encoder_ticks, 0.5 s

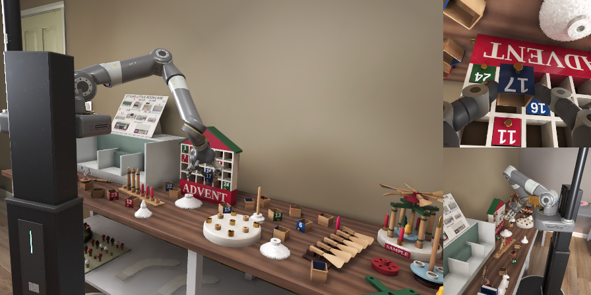R joints 27 65 -49 116 -45 -81 -28, 382 -449 174, 57 -6 -82, 11 99 0, 37, tips 0 -33 175, 30 95 176, 0 27 177, -30 94 177. Torso joints 935. Base. Camera -847 -867 517, 95 28 -16, 29 -96 5
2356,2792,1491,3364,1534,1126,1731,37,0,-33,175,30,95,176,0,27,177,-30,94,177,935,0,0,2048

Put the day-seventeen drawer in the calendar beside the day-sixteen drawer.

2339,2796,1495,3336,1533,1151,1759,22,0,-5,164,30,95,176,0,-14,157,-30,94,177,936,0,0,2048
